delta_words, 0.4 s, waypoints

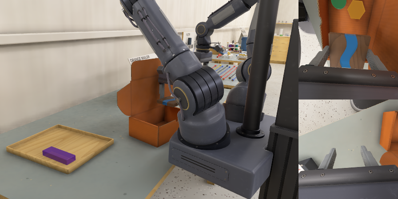R 259 251 1240, 0 100 0, -67 0 -74, 60. L 102 324 1072, 0 100 0, -75 0 66, 87. Base. Camera 462, 1 29 96, 100 -2 0

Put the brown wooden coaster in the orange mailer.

R right 0 L right 1 down 56 close 10 B500500500
